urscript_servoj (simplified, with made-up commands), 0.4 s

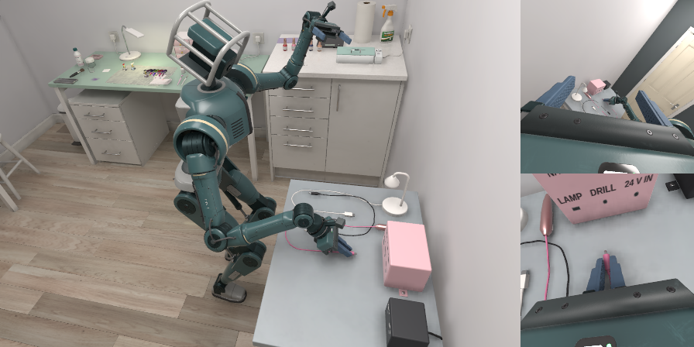R joints 14 31 -2 105 -153 71 8, 554 -344 22, 70 2 -71, 3 -100 1, 11. L joints 57 51 7 103 -71 78 5, 445 275 487, 52 -85 -7, -80 -51 32, 110. Torso joints 339. Base. Camera 489 -1061 962, -21 73 -65, 97 22 -7
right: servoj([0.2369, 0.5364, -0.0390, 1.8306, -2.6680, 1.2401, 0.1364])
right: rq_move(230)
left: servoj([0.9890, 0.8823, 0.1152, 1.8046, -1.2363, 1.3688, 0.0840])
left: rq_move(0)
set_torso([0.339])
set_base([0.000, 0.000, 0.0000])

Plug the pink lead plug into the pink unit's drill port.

right: servoj([0.4130, 0.5331, -0.0817, 1.7056, -2.6698, 1.2852, 0.1363])
right: rq_move(254)
